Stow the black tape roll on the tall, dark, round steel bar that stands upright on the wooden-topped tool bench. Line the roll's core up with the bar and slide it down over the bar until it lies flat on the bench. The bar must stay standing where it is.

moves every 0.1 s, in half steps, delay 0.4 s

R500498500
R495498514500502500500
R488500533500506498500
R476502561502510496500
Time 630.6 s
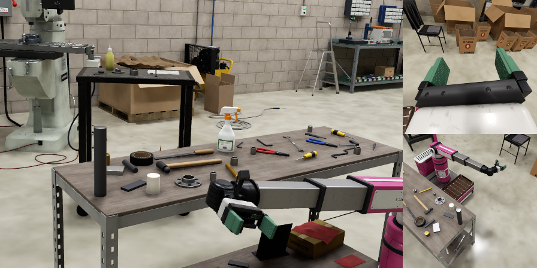C515 R536632517543507410414471457094e536633575

R467502586502514496500
R460502606502518494500
R457504614502522494500
R455504618504524492500
R455504620504526492500
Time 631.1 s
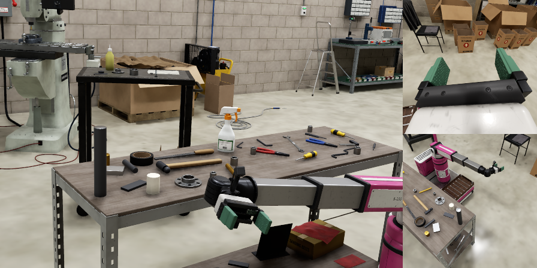C515 R532633527538507408412473462094e535633582

R453506619504528492500
R453506619504528492500
R453506619505530490500
R453506621505530490500
R453506621507532490500
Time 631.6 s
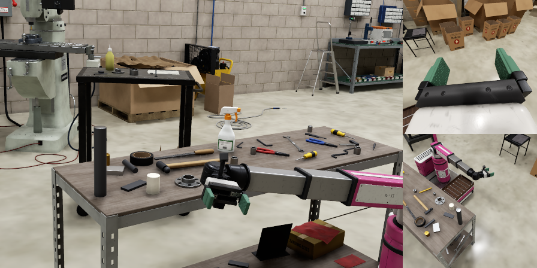C515 R522634555520508402404479479094e534634613

R453506619507532490500
R453506619505534490500
R451506621505534490492
R451506621507534488500
R451508621507536488494
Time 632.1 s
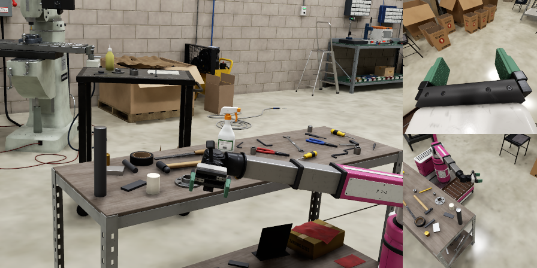C515 R507636592490513401401489509094e536634643

R453508623507536490500
R453506623507536490495
R451506623507536488500
R453506623505536488494
R452506625505536490500
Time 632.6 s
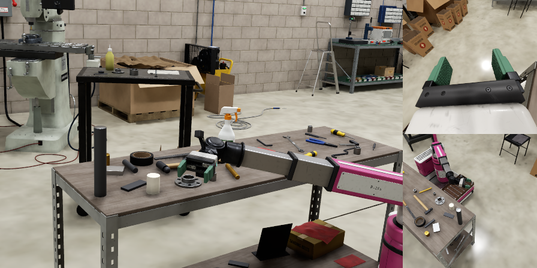C515 R494638625461520410408497539082e537633669

R452506625507536490495
R452506625507536488500
R452506625507536488495
R453506623507536490500
R455506624507536490495
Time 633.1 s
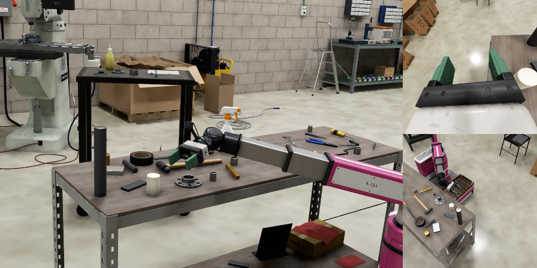C515 R481640660437529428426503567065e537631692

R454508626507534490500
R454508626507532490495
R454506626505532490500
R456506626505532490495
R456506626507530490500
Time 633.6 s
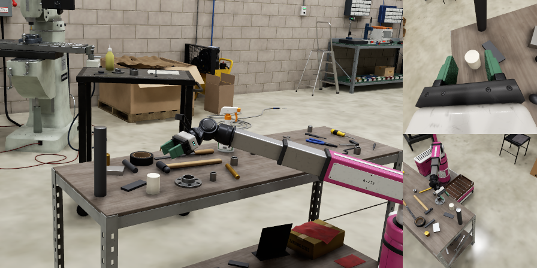C515 R470642691422538451449505586056e533628712

R456506626507530490500
R457506624505528490500
R457508624504526492500
R457514624504526492500
R459522622504524492500
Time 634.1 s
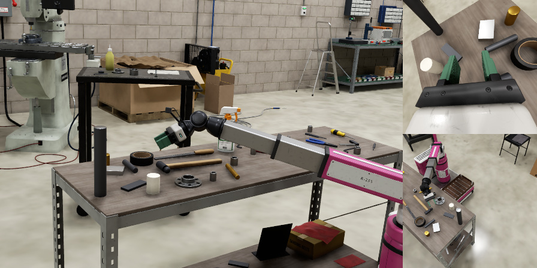C515 R457644729415548479478504597046e524626732

R461530612504520494500
R466540596504514496500
R474540573502508498500
R483532547
R493518522
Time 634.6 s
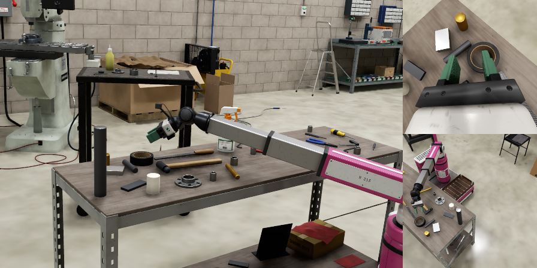C515 R446649763416555500501501600046e511626753

R498506506
R500500500
hold
hold
hold
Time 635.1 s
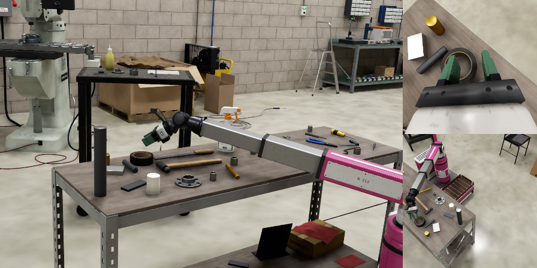C515 R441658777417556505506500600046e505634767

hold
R500494494
hold
R500494496
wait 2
R490514499
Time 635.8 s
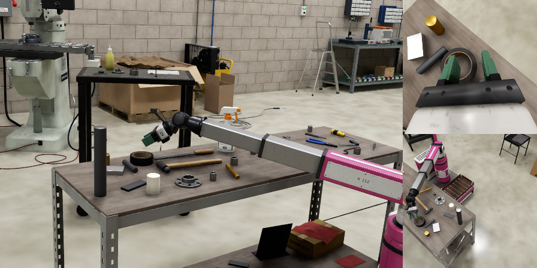C515 R441658777417556505506500600046e505634767

R482534501
R478542501
R478540499
R482534499
R488524499
R494510498
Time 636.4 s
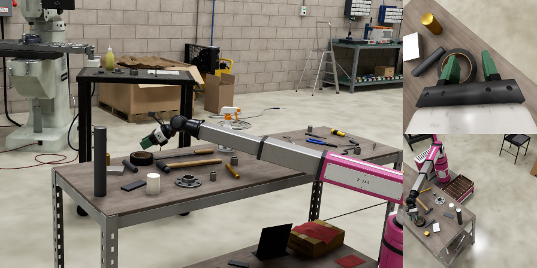C515 R438663777417556505506500600046e502638767

hold
hold
R500498498500502498460
R500498498500502498460
R500496498500500500460
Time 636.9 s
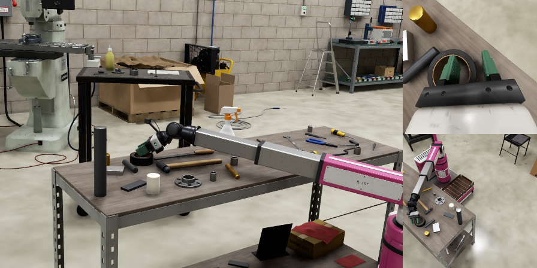C515 R434670777417556505506500600046e498645767

R502496498500500500460
R502496498500500500484
hold
R500498498
hold
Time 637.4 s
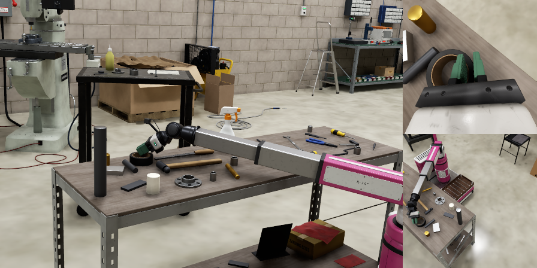C515 R434670777417556506507500600016e498645767

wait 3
R500484498
R500466496
R499442488
R497426476500498500500
R493422451500494500500
R490424431500492502500
R489430421500490502500
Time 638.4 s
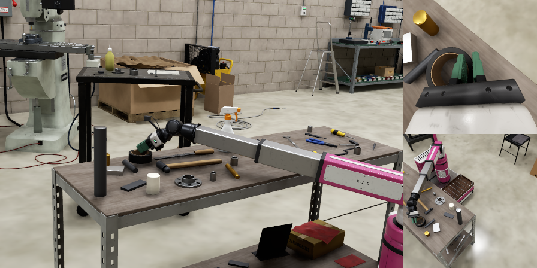C515 R434666777418556506507500600014e498642767

R489430419500488500500
R487432415500488500500
R487432417500488500500
R487432415500488500500
R489432417500486500500
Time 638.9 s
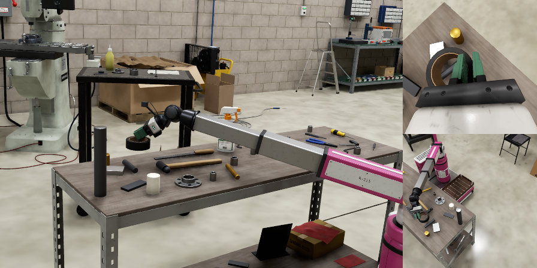C515 R432648764417556501501500600014e496625756

R489430415498486502500
R489432417498488502500
R489432415500488500500
R489432415500488500500
R487432417500488500500
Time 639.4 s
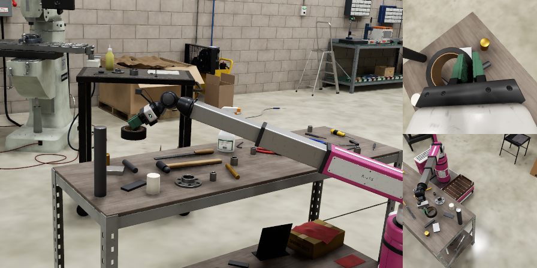C515 R429629739418556491488499599014e493609740

R489432417500490500500
R489436421500492500500
R490440425498492500500
R493454444
R496466462
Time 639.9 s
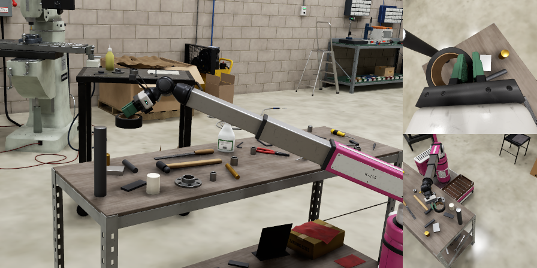C515 R425611717419556482478500597014e489593724

R499480482
hold
R500498498
hold
hold
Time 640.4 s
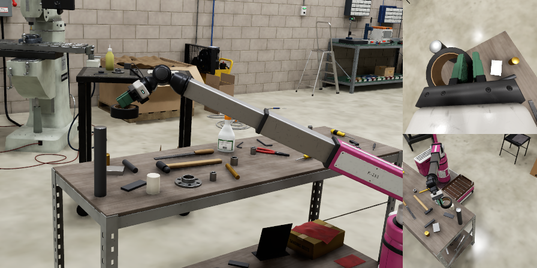C515 R423599702420556478474500596014e486581711

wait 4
R491496485
R478494469
R463496452
R454498439
R450500435
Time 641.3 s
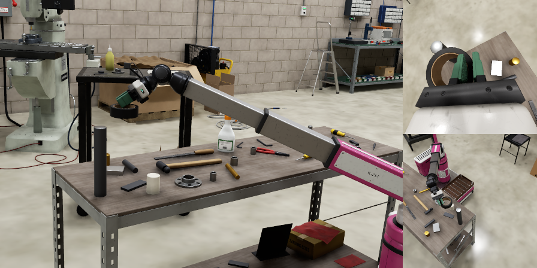C515 R423599701420556478474500596014e485580711

R454502437
R463504452
R476504469
R489500481
hold
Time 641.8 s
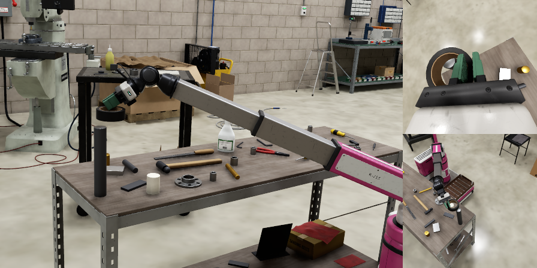C515 R413599689420556478474500596014e475580699

hold
hold
R500510498
R500522498
R500526498
R502526498
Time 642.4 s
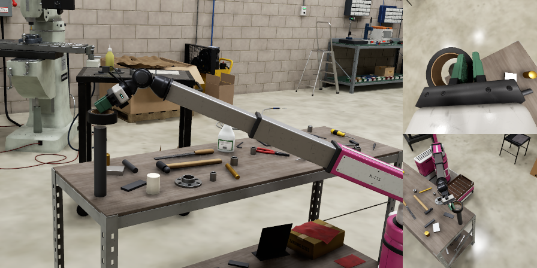C515 R407600681420556478474500596014e469581692

R502526498
R502528498
R500536498
R500544498
R502548498
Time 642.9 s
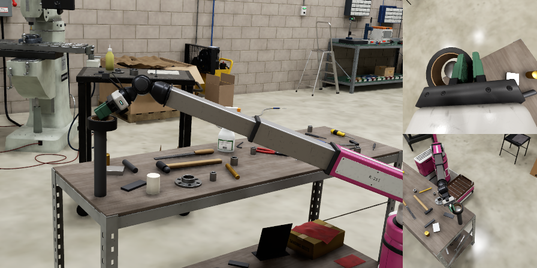C515 R407607681420556478474500596014e469587692

R502550498
R502554498
R502560498
R502566498
R500574498
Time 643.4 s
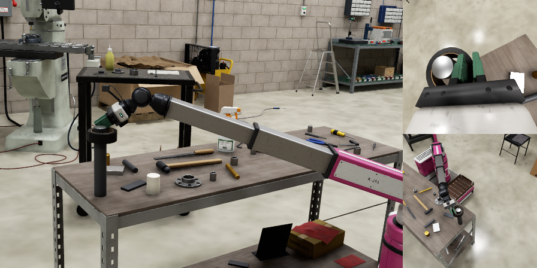C515 R407619681420556478474500596014e470597692

R500578498
R502578498
R502578498
R502578498
R502576500
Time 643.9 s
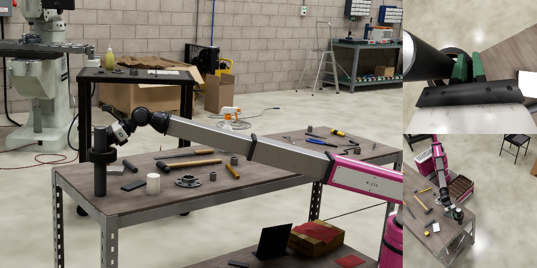C515 R407638681420556478474500596014e470614692

R502572500
R500558498
R500542498
R502526498
R502514498
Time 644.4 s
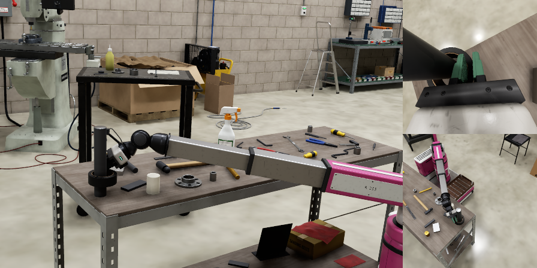C515 R407660681420556478474500596014e471634692

R502506498
hold
hold
R500496500500500500510
R500496500500500500508
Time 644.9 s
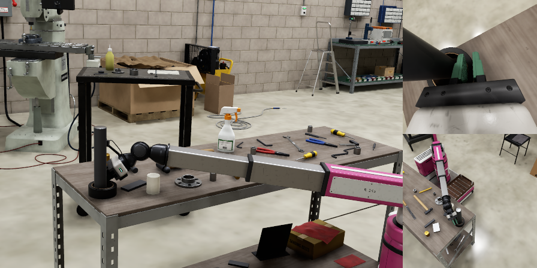C515 R407670681420556478474500596014e471644692

hold
R502494500
R506484502
R514470505
R529458512
R547450519
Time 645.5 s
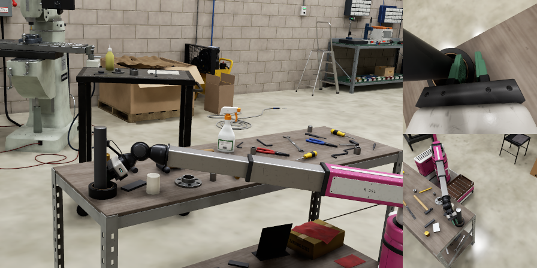C515 R407670681420556478474500596022e471645693

R563448526
R574448530502500500540
R576450533502500502540
R568456530500500500540
R551464523500500500540
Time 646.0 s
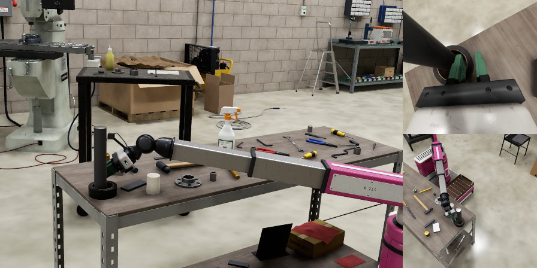C515 R413662685420556478474500596022e477637695

R535474514500500500532
R518488507
R506494502
hold
hold
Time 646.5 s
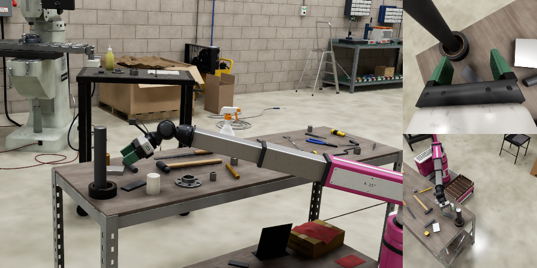C515 R430651692420556478474500596076e495627702

hold
hold
hold
R500498498
hold
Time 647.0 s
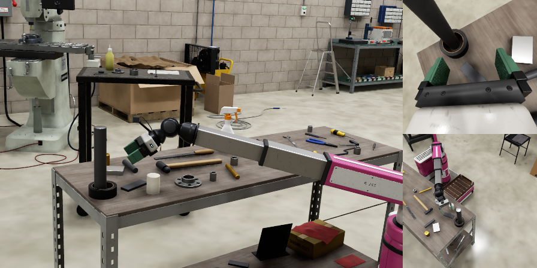C515 R433648694420556478474500596094e497626704

hold
hold
hold
hold
hold
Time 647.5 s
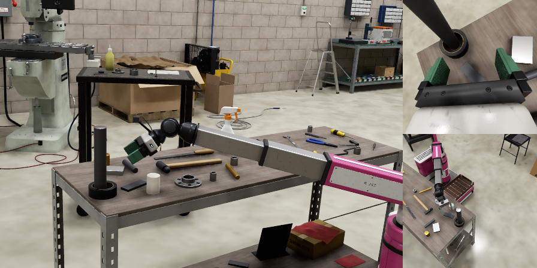C515 R433648694420556478474500596094e497626704

done
